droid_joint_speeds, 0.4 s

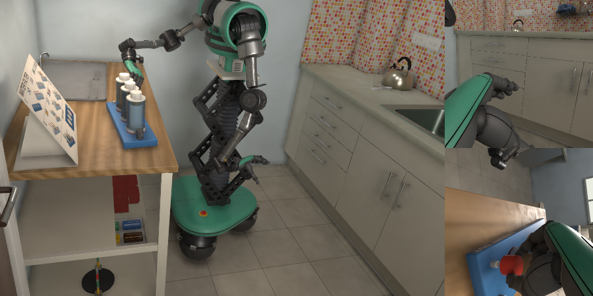R joints 45 25 -55 87 85 -67 -99, 463 37 926, 39 32 -86, -63 77 0, 13, tips 14 27 124, 15 66 125, 7 45 63, -10 42 56, -22 42 50. L joints -9 29 -38 46 55 -104 -130, -112 350 652, -77 31 -55, 60 63 -48, 96, tips 15 12 123, 21 -106 124, 4 -106 125, -13 -107 122, -28 -104 102. Torso joints 350. Base. Camera 611 1662 1532, -32 -82 -47, -95 30 12

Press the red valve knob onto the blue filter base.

[-0.03, -0.03, -0.07, -0.12, 0.00, 0.10, -0.08, 1.00, 0.000, 0.000, 0.000, 0.000, 0.000, 0.000, 0.000, 0.000, 0.000, 0.000, 0.000, 0.000, 0.000, 0.000, 0.000, 0.00, 0.00, 0.00, -0.01, 0.00, 0.00, 0.00, 0.00, 0.000, 0.000, 0.000, 0.000, 0.000, 0.000, 0.000, 0.000, 0.000, 0.000, 0.000, 0.000, 0.000, 0.000, 0.000, 0.001, 0.000, 0.000, 0.000]
